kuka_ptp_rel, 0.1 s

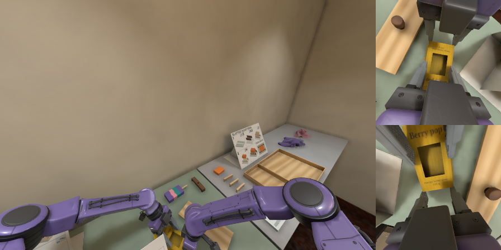R joints 103 11 53 100 -67 -58 29, 427 0 897, 2 7 -100, 93 -36 0, 58. L joints 89 41 64 94 -37 -59 -65, 462 86 911, -21 -54 -82, -93 36 0, 55. Torso joints 834. Base. Camera 141 3 1587, 92 3 -39, 4 -100 0

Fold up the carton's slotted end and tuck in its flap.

R: PTP_REL {A1 0.25, A2 1.56, A3 -0.29, A4 1.75, A5 -2.36, A6 1.96, A7 0.15}
L: PTP_REL {A1 0.03, A2 -0.01, A3 -0.01, A4 0.04, A5 -0.03, A6 0.03, A7 0.05}
